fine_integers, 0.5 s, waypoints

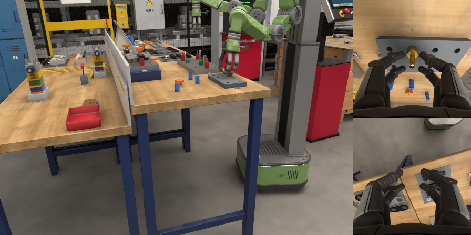R 511 -406 1071, 0 0 -100, 0 100 0, 36, tips 18 -26 146, 18 26 147, -18 26 147, -18 -26 147. L 426 445 931, 20 6 -98, -27 96 0, 30, tips 18 23 147, 18 -23 147, -18 -23 147, -18 23 147. Base. Camera 666 1796 1225, 1 -93 -37, -100 0 -4
51076,-40609,107077,-3,-31400,2,3554,1842,-2596,14648,1842,2558,14666,-1842,2558,14666,-1842,-2557,14668,42615,44492,93141,-3959,29071,486,3005,1836,2280,14687,1842,-2325,14686,-1842,-2254,14666,-1842,2266,14656,0,0,0

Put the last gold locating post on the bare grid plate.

51073,-40622,107070,-3,-31393,4,3544,1842,-2594,14699,1842,2593,14674,-1842,2593,14674,-1842,-2592,14676,42666,44533,92409,-3968,29045,495,1597,1836,1380,14687,1842,-1425,14686,-1842,-1354,14666,-1842,1466,14656,11,0,1
